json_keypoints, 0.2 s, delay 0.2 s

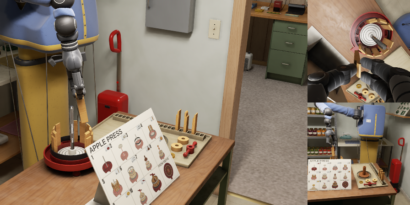R 715 -466 345, 6 16 -99, -84 55 4, 3, tips 0 -13 176, 15 11 178, -15 12 178. Camera 1908 -1497 948, -58 72 -37, 77 64 5
{"arm": {"points": [707.7, -485.4, 463.6, 724.1, -472.1, 345.0, 705.0, -459.7, 345.9], "thumb": [0.0, -13.4, 176.1], "index": [15.2, 11.5, 177.7], "middle": [-15.2, 12.4, 177.9]}}

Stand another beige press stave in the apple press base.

{"arm": {"points": [700.2, -506.1, 373.9, 713.0, -487.2, 255.7, 693.9, -480.0, 256.5], "thumb": [0.0, -3.1, 171.8], "index": [15.2, 2.9, 174.1], "middle": [-15.2, 3.5, 173.8]}}
